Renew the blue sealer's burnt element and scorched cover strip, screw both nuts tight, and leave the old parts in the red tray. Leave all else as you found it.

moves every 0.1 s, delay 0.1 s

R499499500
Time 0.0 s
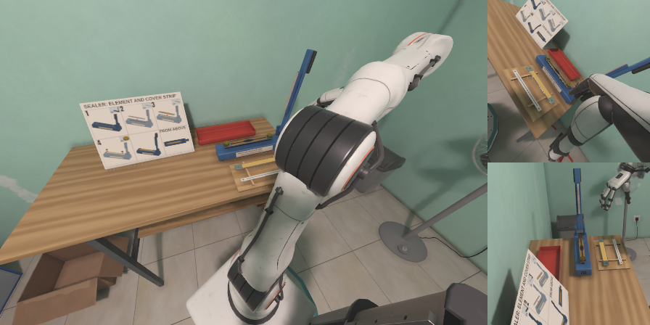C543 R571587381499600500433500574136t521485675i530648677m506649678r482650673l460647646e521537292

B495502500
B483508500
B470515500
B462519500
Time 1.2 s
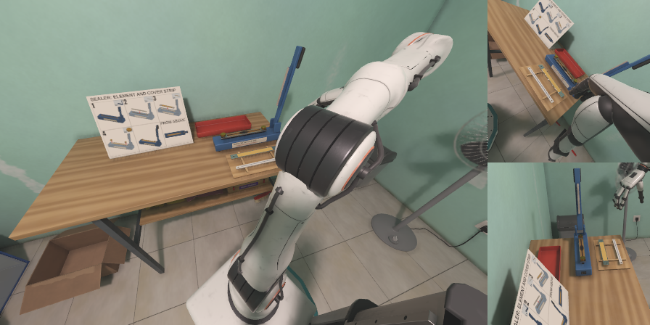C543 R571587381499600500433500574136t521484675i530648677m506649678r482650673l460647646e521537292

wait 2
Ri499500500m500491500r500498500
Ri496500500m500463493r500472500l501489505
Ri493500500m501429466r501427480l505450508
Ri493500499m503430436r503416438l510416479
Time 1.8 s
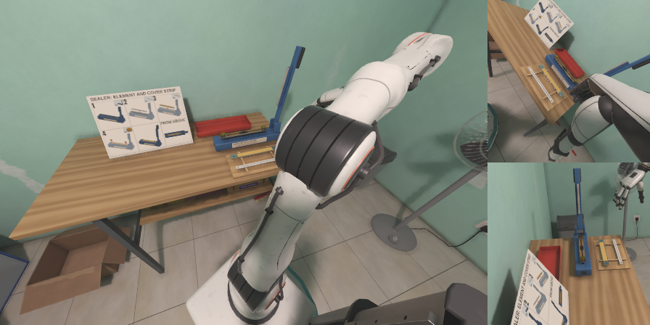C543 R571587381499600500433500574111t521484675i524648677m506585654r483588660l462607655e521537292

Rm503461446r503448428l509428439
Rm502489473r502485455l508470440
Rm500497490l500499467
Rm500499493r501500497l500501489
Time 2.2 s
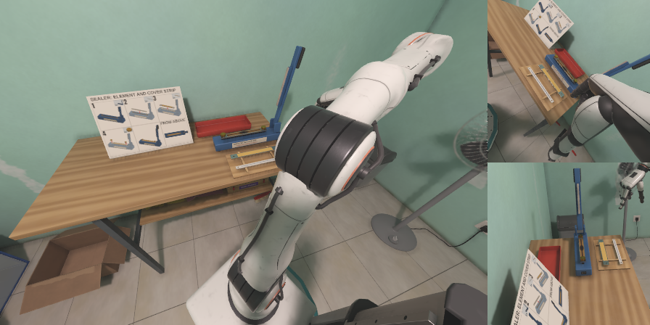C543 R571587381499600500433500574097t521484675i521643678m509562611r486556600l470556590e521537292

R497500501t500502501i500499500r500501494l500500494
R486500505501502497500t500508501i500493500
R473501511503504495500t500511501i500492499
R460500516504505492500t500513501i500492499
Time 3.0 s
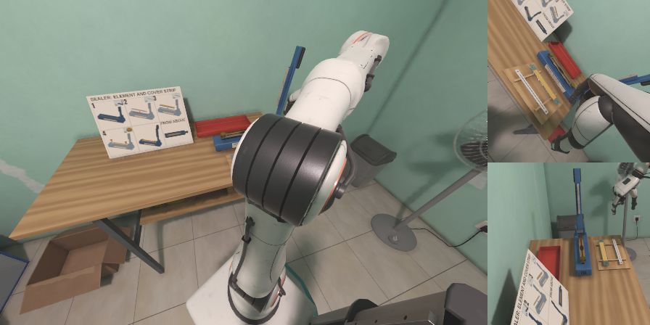C543 R546588393517598505444506583069t522501677i521621678m509562606r486557594l470556585e504534278

R449502522507507490500t500511500i500488500
R448502522507507490500t500512500i500488500
R450502521507507491500t500510500i500488500
R449502522507507491500t500510500i500488500
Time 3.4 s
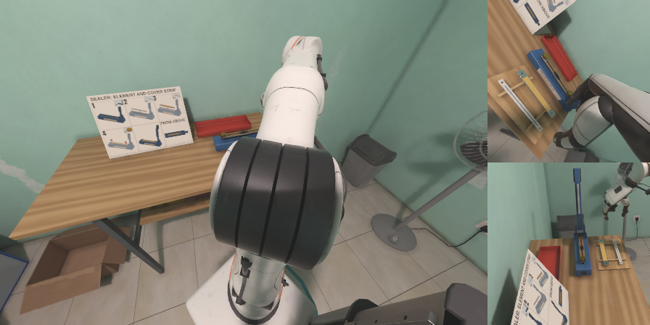C543 R526590403533594509455508589047t522515677i522606678m509562606r486557594l470556585e502534270

R448503523507507490500t500510500i500495500
R449503523507506490500t500511500i500495500
R449503523507506491500t500511500
R448503523506506491500t500506500i500499500
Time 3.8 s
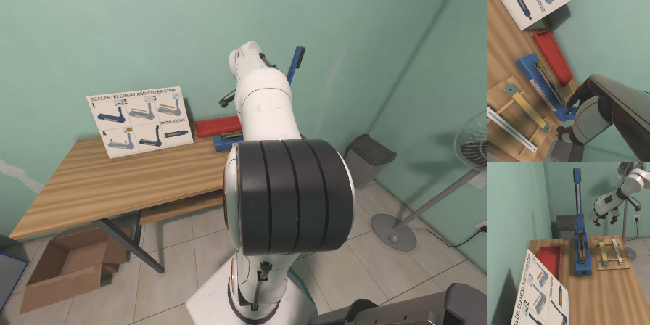C543 R505591414548587511466506594030t522529677i522598678m509562606r486557594l470556585e503534274

R449504523506506491500t500511498i501487497m500500498r500500498l501500499
R450503523506506491500t500502500i500499500m500501500r500501500l501500500
R451504523506506490500t500503500i500498500m500500501
R452506522505506490500t501515497i501488497m500500498r500501497l500500498
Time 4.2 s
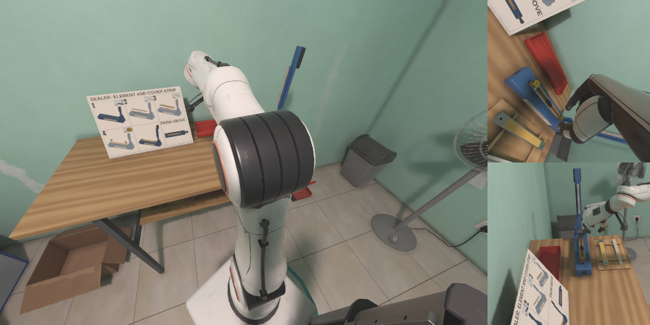C543 R484592424561578512477503597022t522535676i522594678m509562605r486557594l470556584e497535290

R456510520505506491500t500501500i499502500m500500501r500499500l500499500
R467518515504504493500m500500501r500499501
R479527510502502496500r500500502
R492529504501501498500
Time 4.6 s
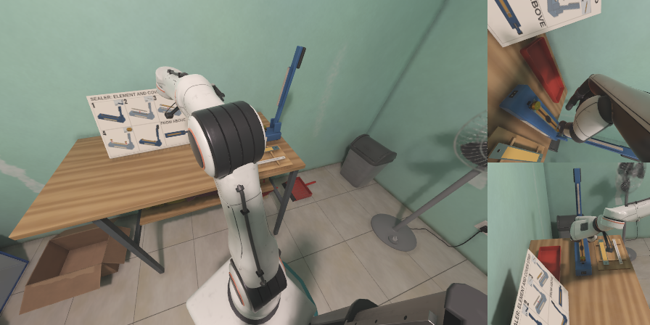C544 R470600431570571511485500599021t521537676i522595678m509562606r486557594l470555584e487540303

R499526501
R501516499
hold
hold
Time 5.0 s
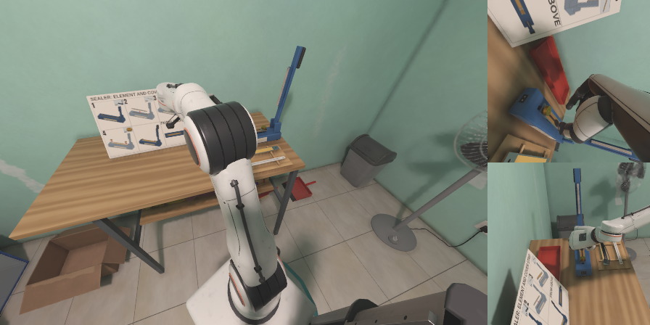C544 R469607431570570511485500599022t521536676i522596678m509562606r486557594l470555584e486540304

hold
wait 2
R501498499
R502498499
hold
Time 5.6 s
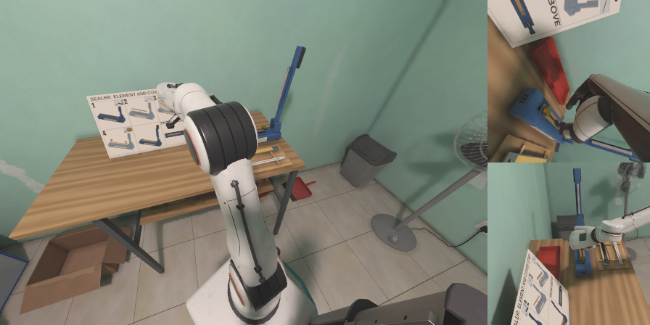C544 R469607431570570511485500599022t521536676i522596678m509562606r486557594l470555584e486540304

R501499499
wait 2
Rt509502501i505498500m499492499r500495501l502497503
hold
Ri506498500m499493500r500495502l502498503
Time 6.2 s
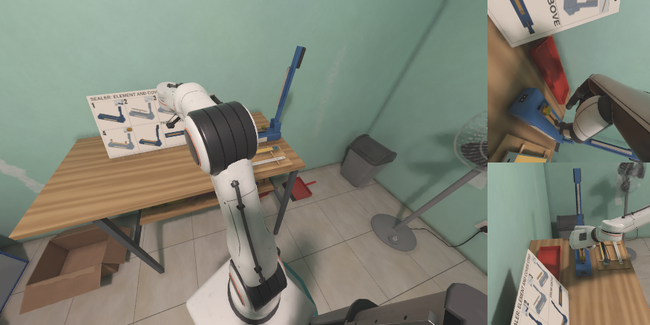C544 R469607431570570511485500599018t527537677i525595678m508557606r486554595l471553586e486540304

Ri504499500m500496503r500496503l502498504
Rm500497504r500496504l502498504
Rm500497505r500497504l502498504
Rm500497505r500497504l502498504
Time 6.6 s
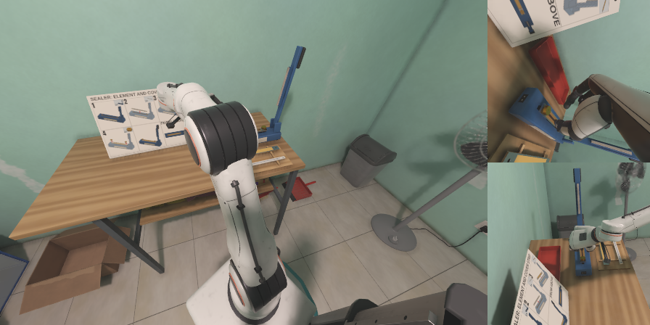C544 R469607431570570511485500599013t530538677i530593678m508551609r486549600l472550591e486540304

Rm500498505r500497505l502499504
Rm500498505r500497505l502499505
Rr500497505l502499505
Rr500498504l502499504
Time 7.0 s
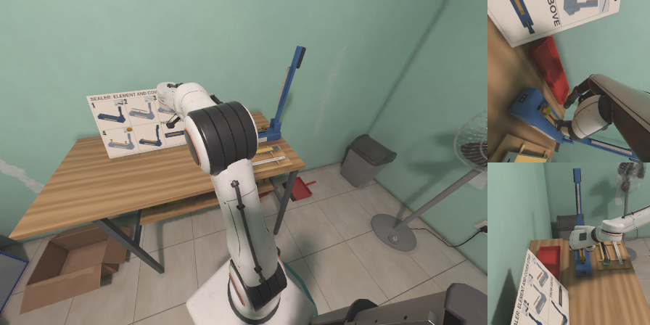C544 R469607431570570511485500599011t530538677i530593678m508547617r487544609l473547598e486540304

Rl502499504
R501500499l502499504
R501508500
R501516502r500500499
R502521503
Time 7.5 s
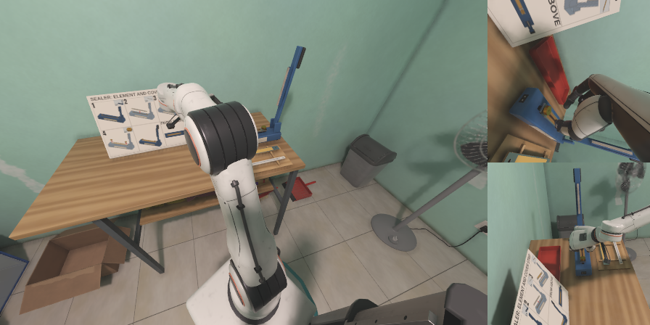C543 R469609432570571511485500599011t530538677i530593678m508547617r487544612l474545602e485541305

R502521503
R504519502
R505514501
R504507500500500501500
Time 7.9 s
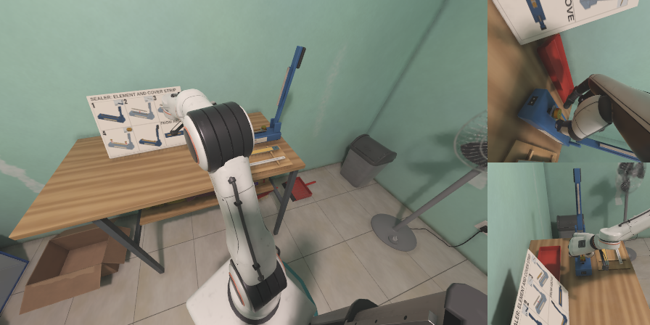C544 R471619433570570511485500599011t530538677i530593678m508547617r487544612l474545602e485542307

hold
hold
hold
hold
R509499491
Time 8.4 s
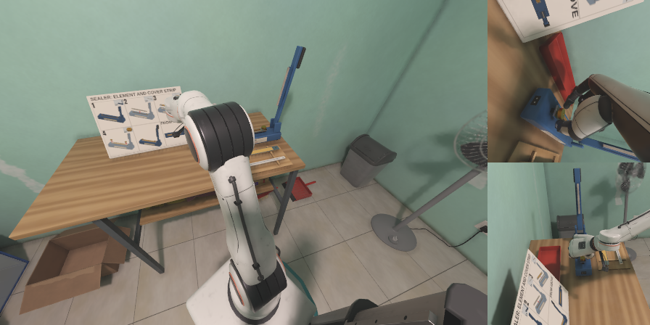C544 R471620433570571511485500599011t530538677i530593678m508547617r487544612l474545602e485542307

R515499484
R509498488
R496499498
R490500502i500499500
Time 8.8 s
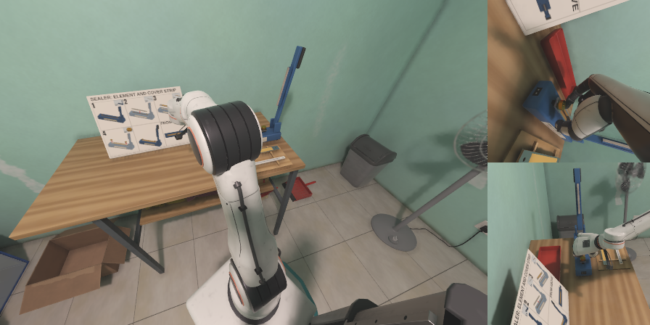C543 R474619430570571511484500599012t530538677i530594678m508547617r487544612l474545602e487540304

R490500501i500498500
R491499498i500496500
R491499497i500494499
R492499495i500491498
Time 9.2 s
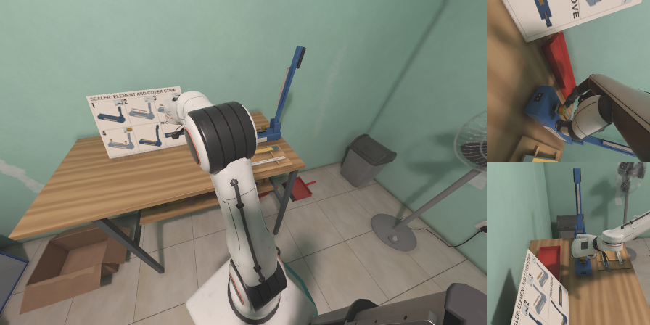C544 R470619430570571511485500599013t530538677i530596679m508547617r487544612l474545602e485541305

R493499493i500489497
R494499491
R495500494i499488496
R494500513i499487496
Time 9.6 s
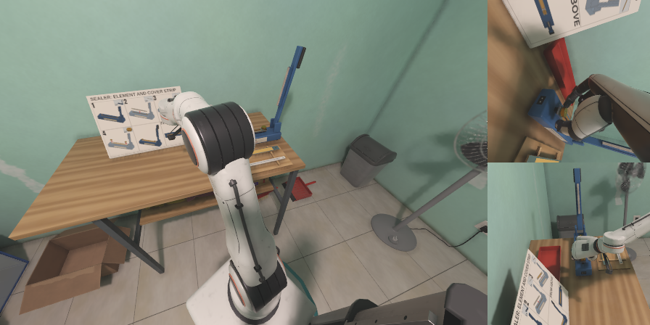C544 R467619428570571511484500599012t530538677i531595679m508547617r487544612l474545602e485541304

R494500531i498488496
R499500523i499499500
R505499504i500507503
R510498495t500507498i501509503
